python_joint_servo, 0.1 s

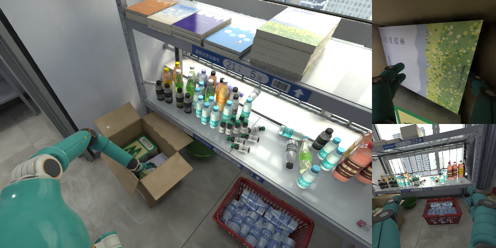R joints -12 15 56 138 120 -51 32, 331 -387 768, 91 41 -7, 40 -91 -8, 126, tips 0 -75 146, 12 74 147, -12 74 147. L joints 58 64 -78 72 32 -25 78, 448 442 267, 30 9 -95, -93 -19 -31, 121, tips 0 72 144, 12 -66 147, -12 -65 146. Torso joints 229. Base. Camera 355 -262 1477, 33 58 -74, 86 -51 -2
right.servo_j([-0.209, 0.262, 0.975, 2.407, 2.098, -0.897, 0.550])
right.gripper.move(0.126)
right.move_thumb(0.000, -0.075, 0.146)
right.move_index(0.012, 0.074, 0.147)
right.move_middle(-0.012, 0.074, 0.147)
left.servo_j([1.015, 1.116, -1.368, 1.253, 0.560, -0.434, 1.361])
left.gripper.move(0.121)
left.move_thumb(0.000, 0.072, 0.144)
left.move_index(0.012, -0.066, 0.147)
left.move_middle(-0.012, -0.065, 0.146)
torso.move(0.229)
base.move(0.000, 0.000, 0.000)

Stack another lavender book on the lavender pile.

right.servo_j([-0.209, 0.263, 0.973, 2.407, 2.095, -0.895, 0.551])
left.servo_j([0.982, 1.196, -1.279, 1.379, 0.463, -0.485, 1.423])
left.gripper.move(0.104)
left.move_thumb(0.000, 0.032, 0.147)
left.move_index(0.012, -0.066, 0.146)
left.move_middle(-0.012, -0.066, 0.146)
